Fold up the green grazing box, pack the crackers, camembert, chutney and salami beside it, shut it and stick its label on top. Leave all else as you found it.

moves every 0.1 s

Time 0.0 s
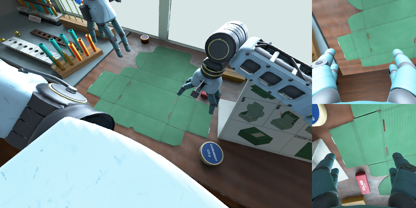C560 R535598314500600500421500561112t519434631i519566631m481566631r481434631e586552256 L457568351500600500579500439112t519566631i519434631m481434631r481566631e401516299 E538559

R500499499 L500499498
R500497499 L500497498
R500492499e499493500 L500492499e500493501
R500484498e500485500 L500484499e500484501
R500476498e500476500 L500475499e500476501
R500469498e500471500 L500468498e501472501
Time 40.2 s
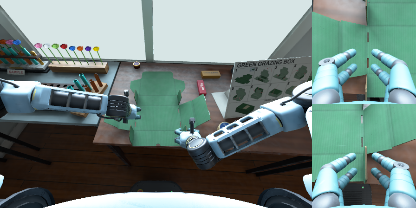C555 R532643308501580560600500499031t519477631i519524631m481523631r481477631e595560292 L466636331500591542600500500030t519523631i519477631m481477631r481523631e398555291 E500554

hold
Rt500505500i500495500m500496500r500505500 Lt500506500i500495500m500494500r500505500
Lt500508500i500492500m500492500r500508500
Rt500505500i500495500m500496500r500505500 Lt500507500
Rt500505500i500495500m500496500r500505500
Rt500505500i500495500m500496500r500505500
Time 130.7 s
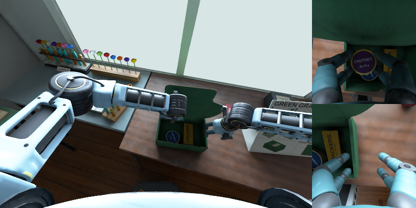C555 R572647310502599515598500482057t519463631i519537631m481537631r481463631e620556260 L518641332505592538599501486033t518524631i519475631m481475631r481524631e442565303 E500554

R566497487503502499500 L520518499501503499500
R563497499503502499500 L509509499
R556499520503503498500
R547503540503503498500
R538507555503502498500
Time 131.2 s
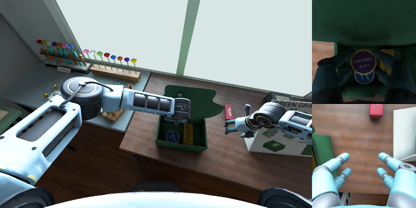C555 R596647316504598518598500479057t519463631i519537631m481537631r481463631e624556245 L522645332506592539599500484033t518524631i519475631m481475631r481524631e447568302 E500554

R532509561503502499500
R529510563504502499500
R527510563504502499500
R526509564504502498500e477506553 L499498498
R525509563504502498500e473511552
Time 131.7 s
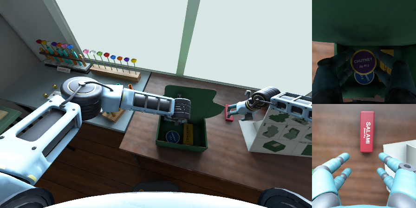C555 R609652342505598522597500476057t519463631i519537631m481537631r481463631e618557264 L522645332506592539599500484033t518524631i519475631m481475631r481524631e447568301 E500554

R522508556504502498500e472513546
R518507546504502499500e474515536
R510504529
hold
hold
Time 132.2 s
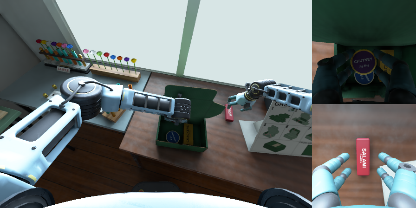C555 R616654357506597525597500474057t519463631i519537631m481537631r481463631e609561277 L522645332506592539599500484033t518524631i519475631m481475631r481524631e447568301 E500554

R498498500
hold
hold
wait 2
L498499500
R498498498
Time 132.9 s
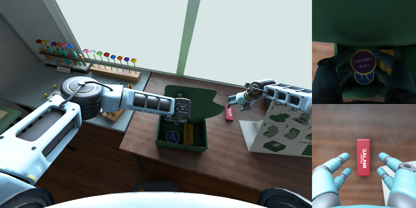C555 R615654357506597525597500474057t519463631i519537631m481537631r481463631e609561277 L522645332506592539599500484033t518524631i519475631m481475631r481524631e447568301 E500554

hold
hold
R499499499
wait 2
R498510500i500499500m500499500r500501500 L500517498
R498523502 L501536498
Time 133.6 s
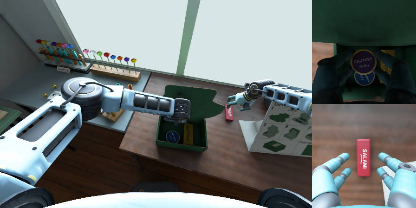C555 R615656358506597525597500474057t519463631i519537631m481537631r481463631e609562278 L522648332506592539599500484033t518524631i519475631m481475631r481524631e447569301 E500554

R498537503 L501551498
R499543502 L501554499
R499538501 L500548499
R499528499 L499539498
R499515498 L499527497
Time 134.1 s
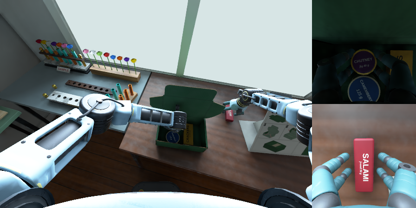C555 R615671359506597525597500474057t519463631i519536631m481536631r481464631e601573282 L523668332506592539599500484033t518524631i519475631m481475631r481524631e453580296 E500554

L499517498
L499508498
hold
hold
Rt500505500i500495500m500495500r500505500 Lt500494499i501510498m501510498r501491498
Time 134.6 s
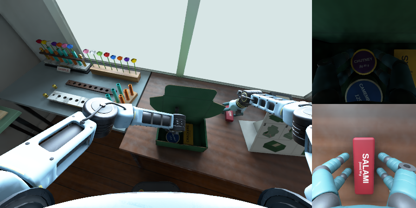C555 R615672359506597525597500474057t519463631i519536631m481536631r481464631e600574283 L523671332506592539599500484033t518524631i519475631m481475631r481524631e455582295 E500554

Lt500498499i500503499m500503499r500497499
Rt500505500i500495500m500495500r500505500 L499500499t500501500i500499500m500499500r500501500
Rt500505500i500495500m500495500r500505500 Lt500503500i500497500m500497500r500503500
Rt500505500i500495500m500495500r500505500 Lt500505500i500495500m500495500r500505500
Rt500505500i500495500m500495500r500505500 Lt500506500i500495500m500494500r500506500
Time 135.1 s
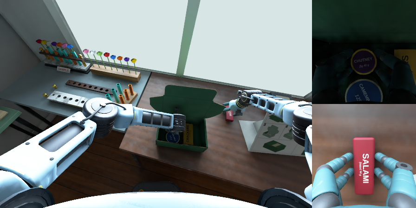C555 R615672359506597525597500474042t519471631i519529631m481529631r481471631e600574283 L523671332506592539599500484042t519528631i519471631m481471631r481528631e455582295 E500554

Rt500505500i500495500m500495500r500505500 Li500496500m500496500
Rt500501500i500497499m500497499r500503499 Lt500502500i500499500m500499500r500502500
Rt500504499i500491498m500491498r500508498
Rt500508498i500486496m500486496r500513496
R498497498r500514497 L499497499
R498489498 L499486499
R498478497 L498471499
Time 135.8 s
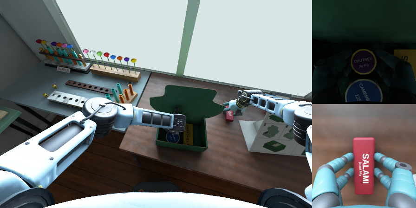C555 R615671359507597525597500474038t519473631i519527631m481527631r481473631e600574283 L523670332506592539599500484047t519531631i519469631m481469631r481531631e454582295 E500554

R496462490 L496454499
R491451480 L492443498499500500500
R484456462500499500500 L479443495497500499500
R478468446 L464449492495500498500
R473480435499498500500 L448463490492500497500
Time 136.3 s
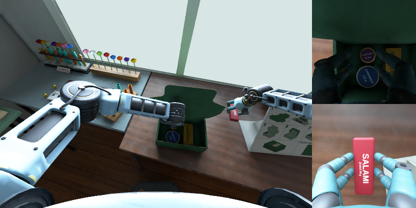C555 R611656349507596526597500475038t519473631i519527631m481527631r481473631e613560271 L517650331507593537599498484047t519531631i519469631m481469631r481531631e442570301 E500554

R470486432 L438475490491501497500
R469489431499498501500 L433483489490501497500
R469490432499498501500 L431487488490501497500
R467490434499498501500 L431488488490500496500
R462489439499498500500 L432489488490500496500e436484475
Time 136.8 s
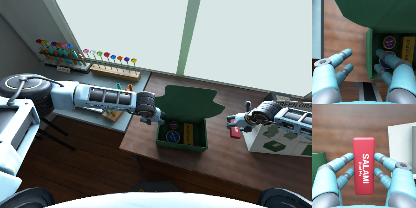C555 R600651321506596526597500477038t519473631i519527631m481527631r481473631e623557249 L491641326513596525598491484047t519531631i519469631m481469631r481531631e413563298 E500554

R451487455500498500500 L439490489491500497500
R441485474500497500500 L450492491492500498500
R434484492 L468495494
R431484503499497501500
R430484509 L494500499
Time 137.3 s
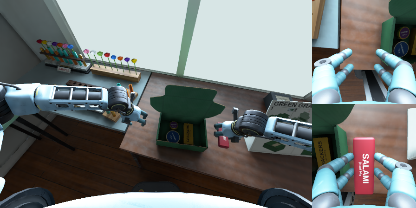C555 R577646311506596526598499481038t519473631i519527631m481527631r481473631e623557251 L474639324516597516598486485047t519531631i519469631m481469631r481531631e397559290 E500554

R430484510499498501500e477500563
R429486511500498500500
R432490512500498500500
R445502514500498500500
R461513514
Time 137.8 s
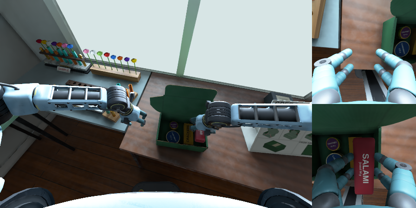C555 R548641316505597525599499483038t519473631i519527631m481527631r481473631e611558277 L473638323516598515598487485047t519531631i519469631m481469631r481531631e397559290 E500554

R479514510
hold
R498502500
hold
hold
